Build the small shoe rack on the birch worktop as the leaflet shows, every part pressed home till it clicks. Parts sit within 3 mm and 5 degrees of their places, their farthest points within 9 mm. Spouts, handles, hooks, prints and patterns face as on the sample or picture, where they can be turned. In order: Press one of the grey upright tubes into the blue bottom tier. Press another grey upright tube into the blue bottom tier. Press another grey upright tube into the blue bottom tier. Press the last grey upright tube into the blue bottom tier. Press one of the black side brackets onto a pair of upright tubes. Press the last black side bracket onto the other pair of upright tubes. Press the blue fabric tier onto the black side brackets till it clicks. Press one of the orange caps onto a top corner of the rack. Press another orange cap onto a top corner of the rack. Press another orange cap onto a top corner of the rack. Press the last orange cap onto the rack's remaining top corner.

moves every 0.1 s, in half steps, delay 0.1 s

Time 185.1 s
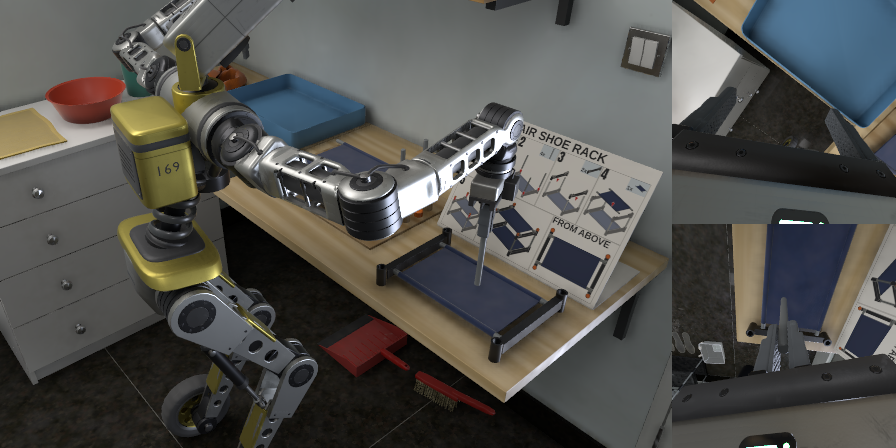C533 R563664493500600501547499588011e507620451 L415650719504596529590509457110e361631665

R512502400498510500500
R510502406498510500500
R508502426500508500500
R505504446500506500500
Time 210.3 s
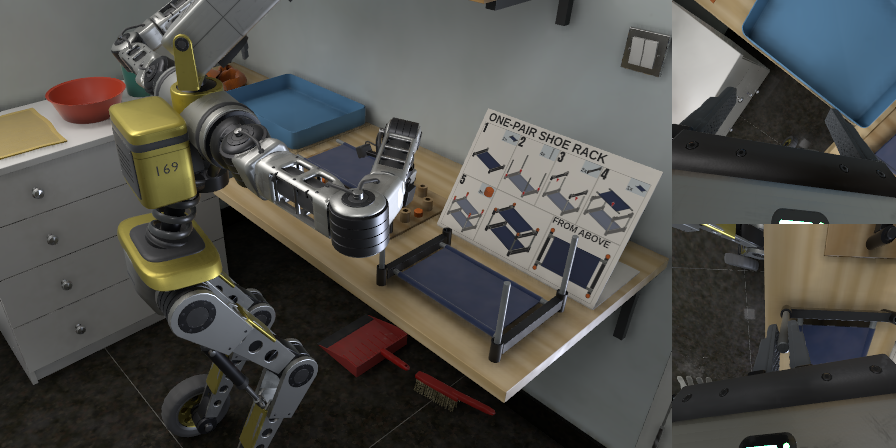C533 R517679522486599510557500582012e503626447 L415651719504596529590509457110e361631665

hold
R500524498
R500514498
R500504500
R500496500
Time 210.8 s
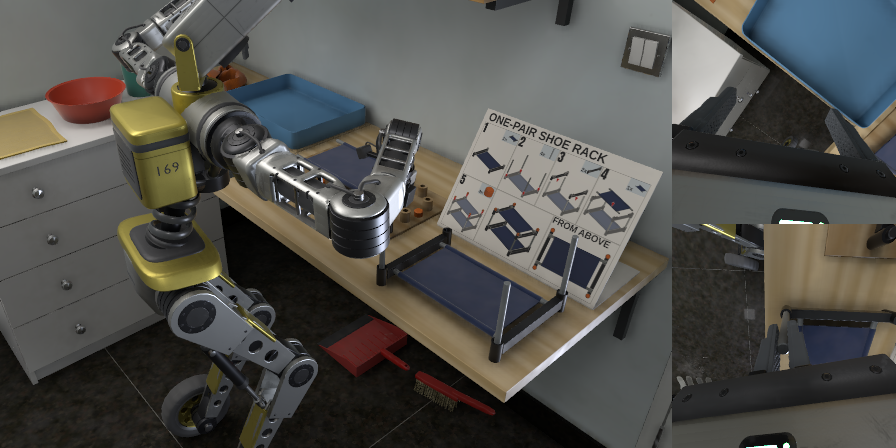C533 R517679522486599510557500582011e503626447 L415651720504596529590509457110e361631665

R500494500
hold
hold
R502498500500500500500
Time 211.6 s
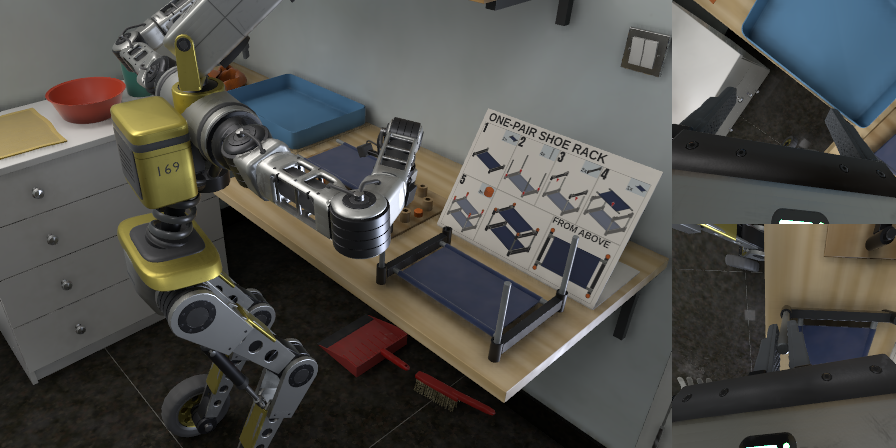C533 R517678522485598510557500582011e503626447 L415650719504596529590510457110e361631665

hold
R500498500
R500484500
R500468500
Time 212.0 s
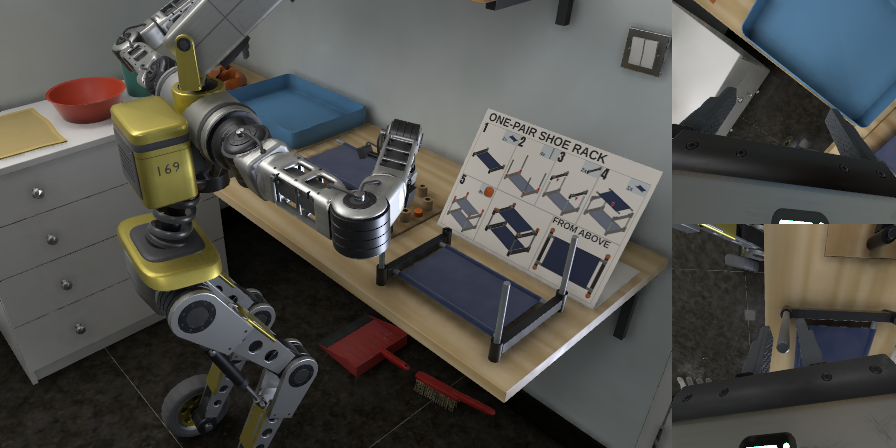C533 R517679522485598510557500582030e503626447 L415650719504596529590510457110e361631665

R500450500
R502438504
R505440524498504500500e525466527
R511452550496506498500
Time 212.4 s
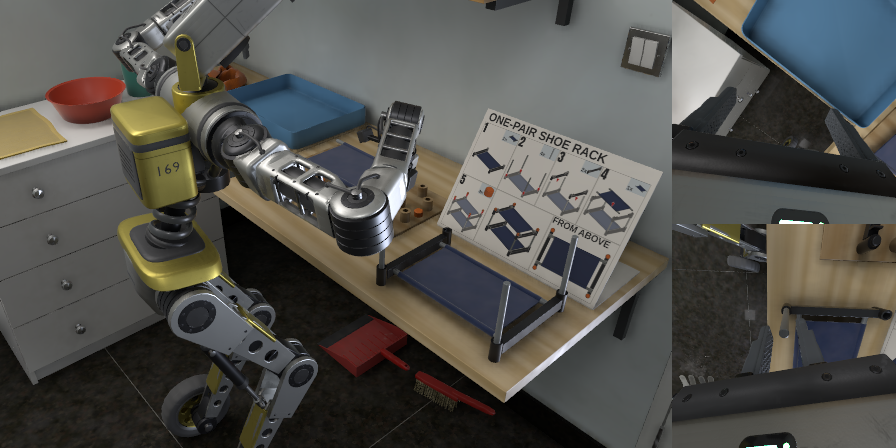C533 R517668522486598510557500582030e504625448 L415650719504596529590510457110e361631665

R518470574496508496500
R522486589496510496503
R522496595496510496500
R522500597496510496505
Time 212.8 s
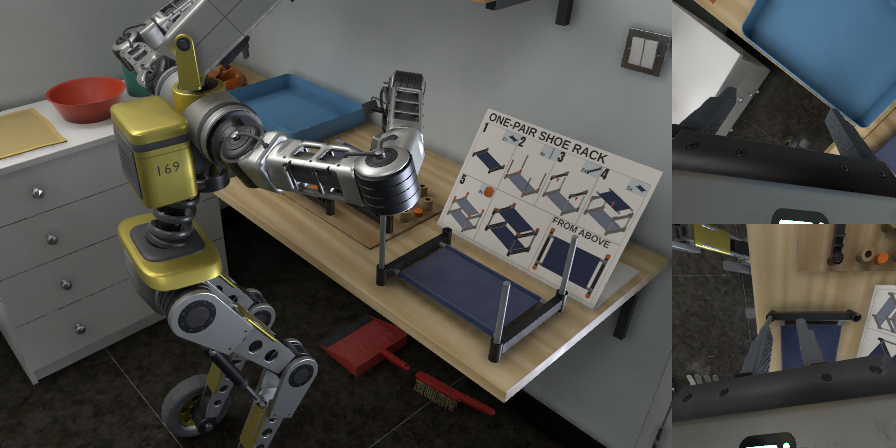C533 R521661537489599508562501579033e515613462 L415650719504596529590510457110e361631665

R524504597496510496500e540462599
R524506597496510494504
R524506597496512494500
R524508597498512494504
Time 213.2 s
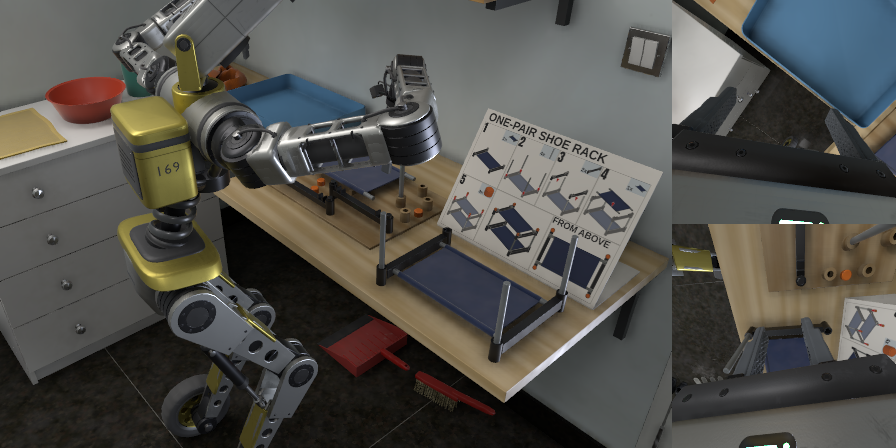C533 R525661558492600505568502574042e524605484 L415651719504596529590510457110e361631665

R524510595498510494500
R524510595496510494500
R522510593496510496500
R520508585498508496500
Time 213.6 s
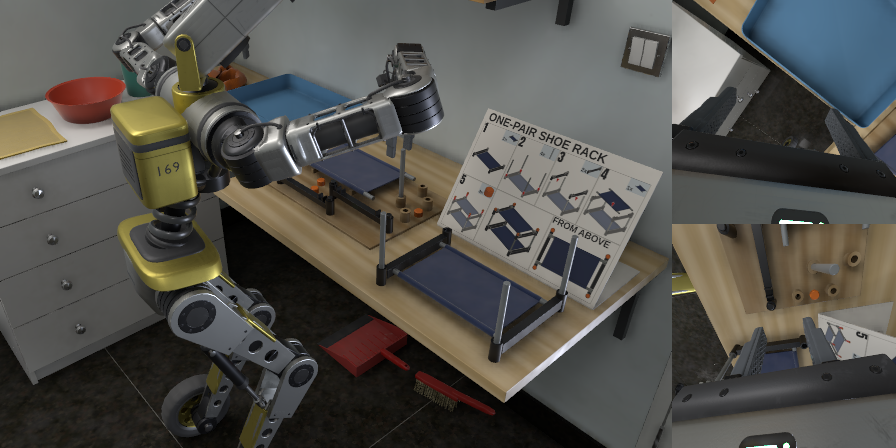C533 R530663579496600502574501568046e527603506 L415650719504595529590510457110e361631665

R516508566500506496500
R513508546500506496500
R511510530500504496500
R507512522500502498500
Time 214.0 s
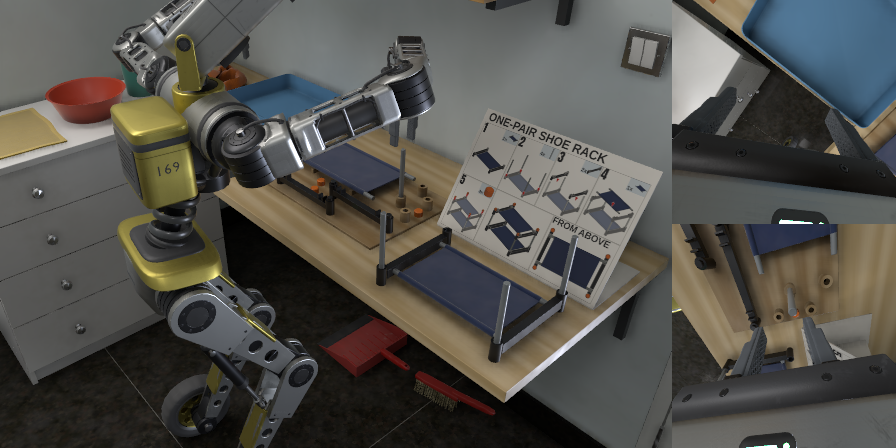C533 R534665595499600501577501563046e526605523 L415650719504596529590510457110e361631665

R504508512
hold
hold
R500518498e500500502
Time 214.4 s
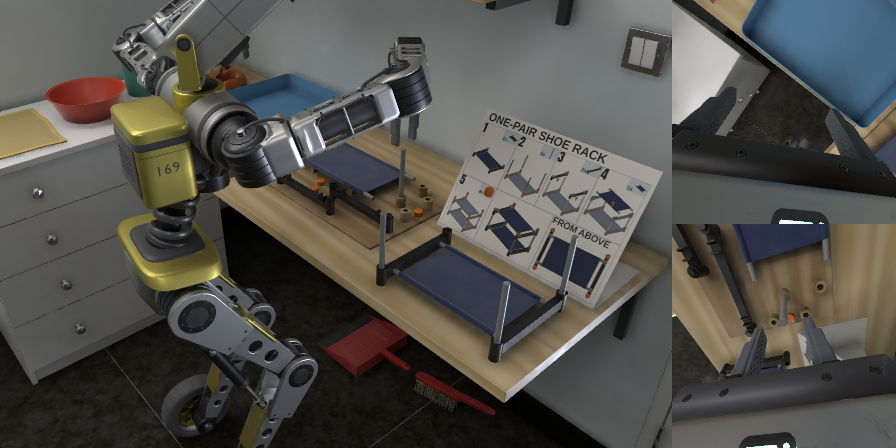C533 R535666598500600500578500563046e525606526 L415650719504596529590510457110e361631665

R500536500
R500550500
R500556500
R500548500
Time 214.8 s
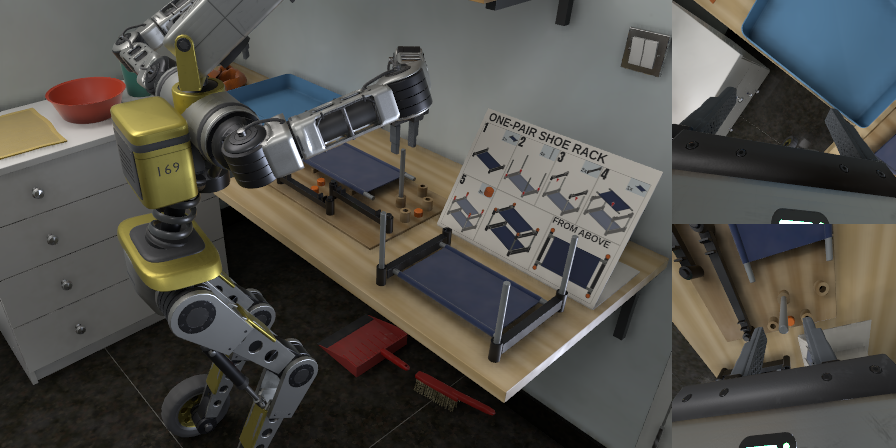C533 R535673598500600501578500563046e526608526 L415650719504596529590510457110e361631665

R500532500
R500516500
hold
hold
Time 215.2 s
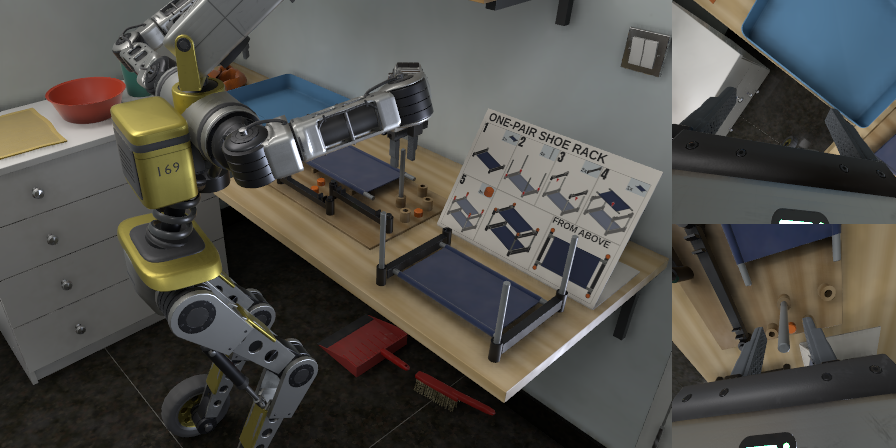C533 R535681598500600501578500563046e527612527 L415650719504596529590510457110e361631665

R500500500498502500460
R500500500498502500460
R500500500500500500460
R500500500500500500488
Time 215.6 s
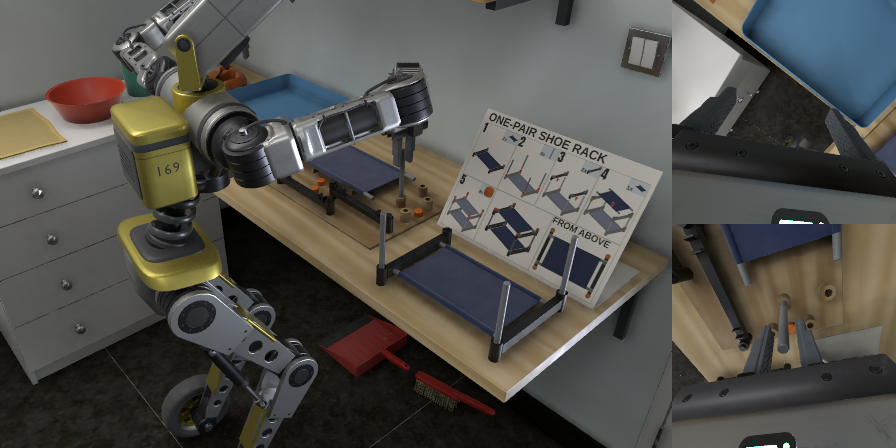C533 R535681598500600500578500562012e527612527 L415650719504596529590510457110e361631665

hold
hold
R500484500
R500468500
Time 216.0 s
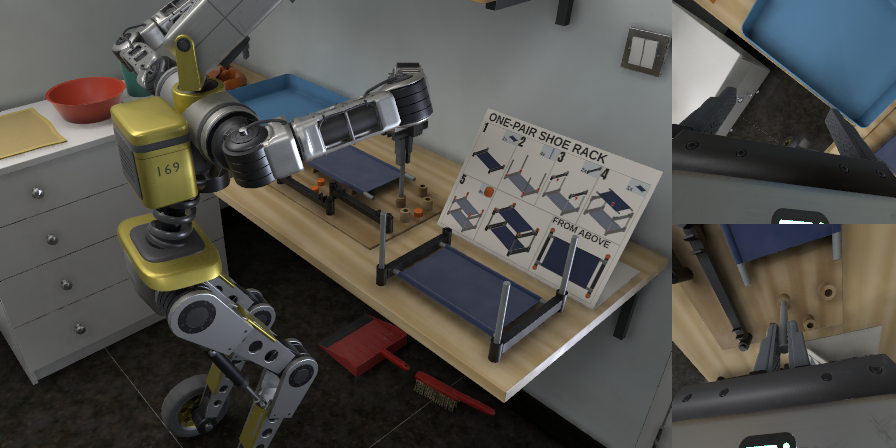C533 R535681598500600500578500562011e527612527 L415650719504596529590510457110e361631665

R500456500
R500452498
R500446500
R502444496
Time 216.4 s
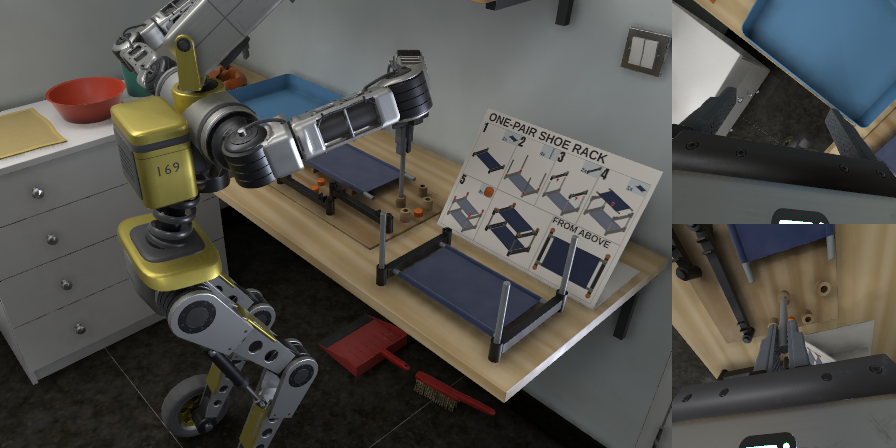C533 R535672597500600500578500562011e526608526 L415650719504596529590510457110e361631665

R515460472500498500500
R529478447
R540494427e512494432
R546502417500498500500e510498424
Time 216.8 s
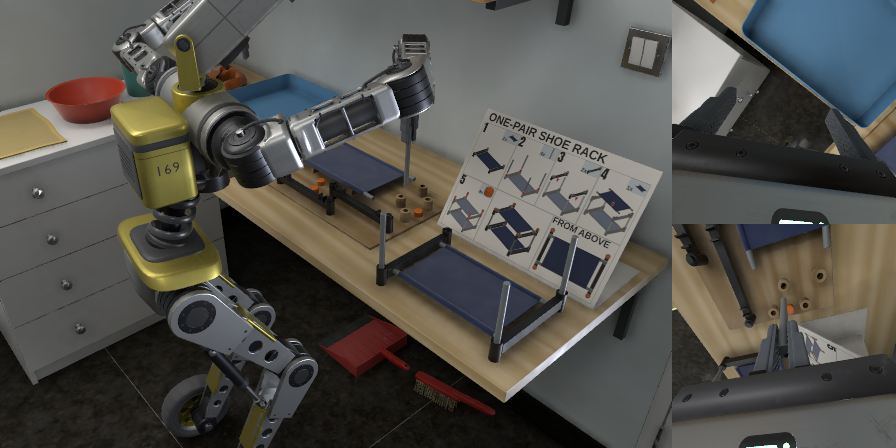C533 R538663591500600500578500563011e526604520 L415651720504596529590509457110e361631665

R546506415e508506422
R546506413e504508426
R546502415498498500500
R544502419
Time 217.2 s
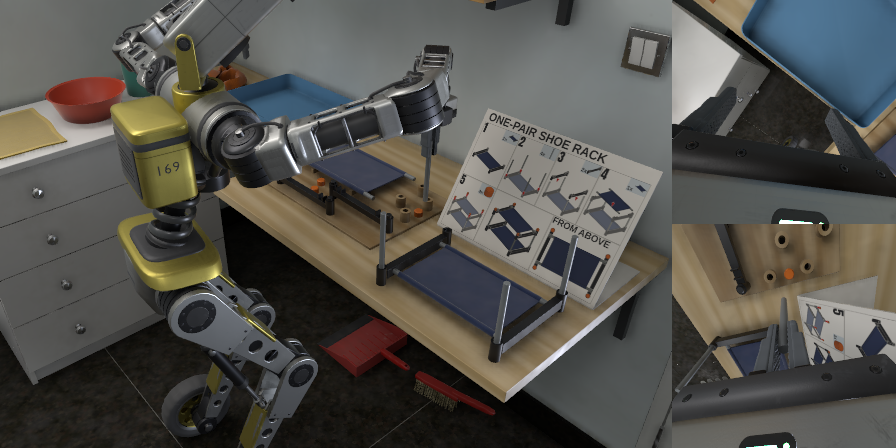C533 R548664573500600500577500563011e528605503 L415650719504596529590509457110e361631665

R536502435
R525502451500498500500
R519506468
R512510480
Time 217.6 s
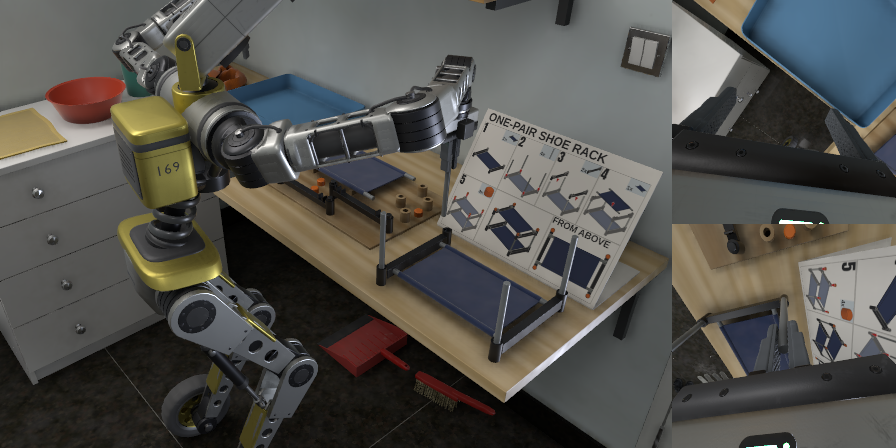C533 R556664558500600500576500565011e527607492 L415650719504596529590509457110e361631665

R506508490
hold
hold
R498510500
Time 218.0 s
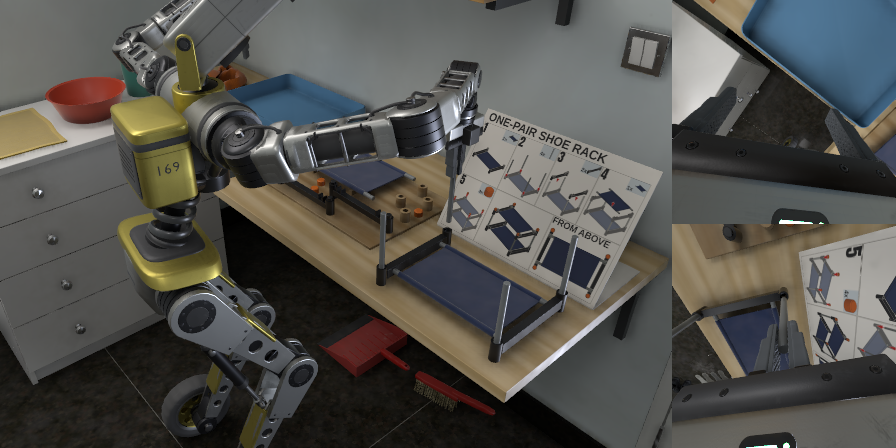C533 R558666555500600500576500565011e527608490 L415650719504596529590509457110e361631665

R498520500
R500524500
R500520500
R500518500
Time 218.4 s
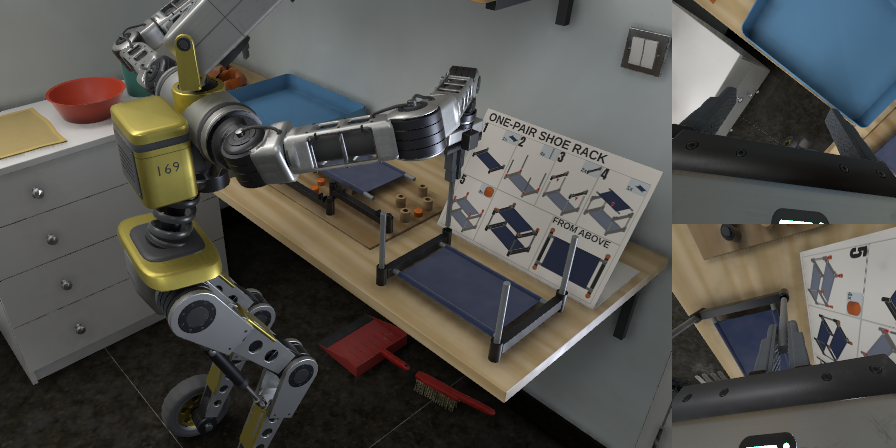C533 R557669555500600500576500565011e527610490 L415650719504596529590510457110e361631665

R500516500
R500520500
R500526500
R500528500
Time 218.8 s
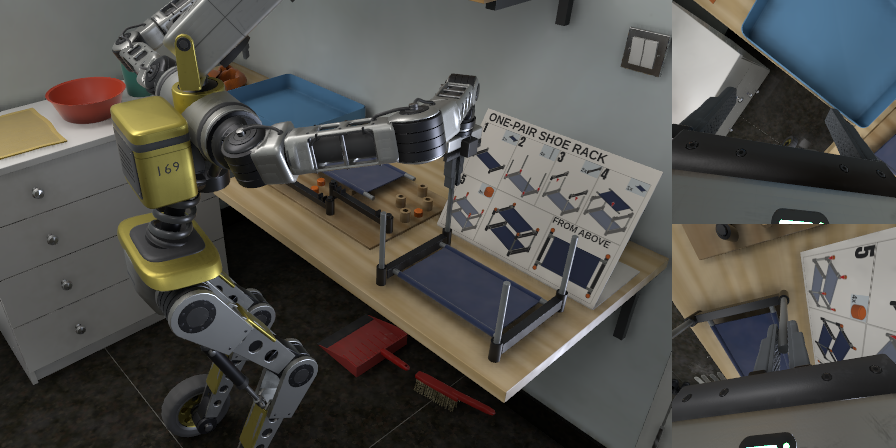C533 R557673555500600500576500565011e528611490 L415650719504596529590510457110e361631665

R500524500e500502500
R500514500
hold
hold
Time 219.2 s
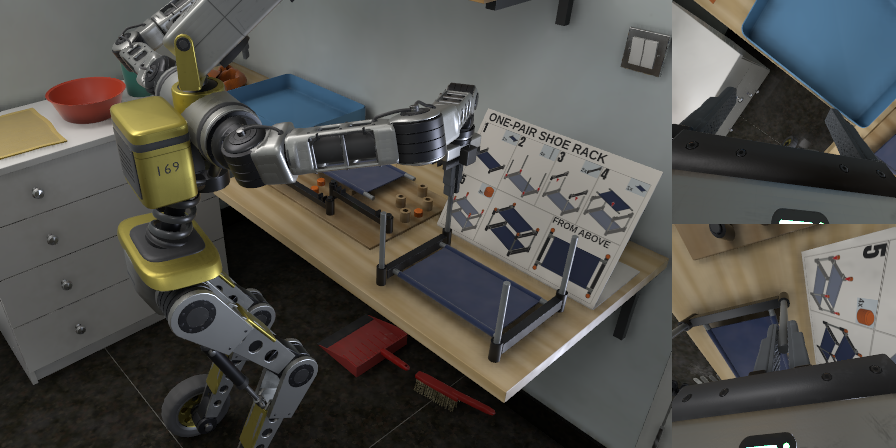C533 R557677555500600500576500565011e528612490 L415650719504596529590509457110e361631665

R500514500
R500520500
R500528498
R500534498
